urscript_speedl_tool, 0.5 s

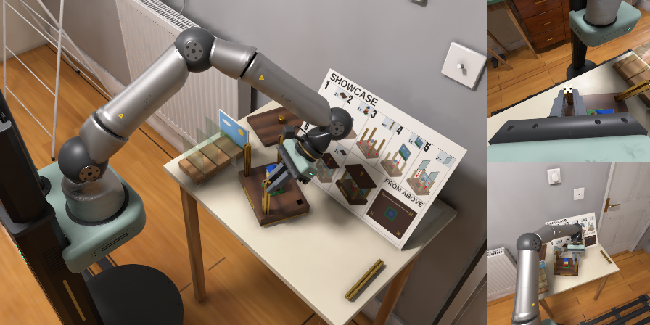R 71 913 790, -66 71 -24, -34 0 94, 14. Camera 1850, 0 72 69, 100 -1 0

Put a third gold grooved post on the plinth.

speedl(in_tool([-0.006, 0.000, 0.006, 0.00, 0.01, 0.00]), a=5)
rq_move(175)
